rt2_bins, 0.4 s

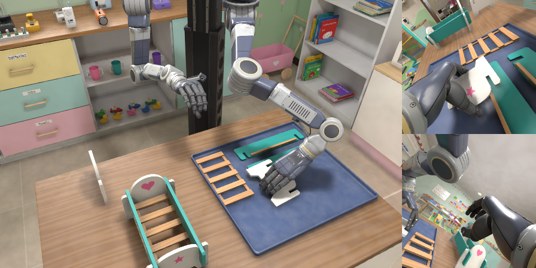R 438 198 994, 65 58 -49, 30 40 87, 34, tips 15 22 124, 21 71 125, 4 71 125, -12 72 121, -27 74 110. L 455 475 804, -10 -18 -98, -79 61 -4, 96, tips 15 15 122, 21 -107 124, 4 -109 124, -13 -109 121, -28 -107 100. Base. Camera 1225 517 1609, -71 -29 -64, -37 93 -1

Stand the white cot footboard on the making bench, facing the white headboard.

0 128 128 128 128 128 128 164 128 128 128 128 128 128 128 128 128 128 128 128 128 128 128 124 122 127 135 128 128 0 128 128 128 128 128 128 128 128 128 128 128 128 128 128 128 128 128 128
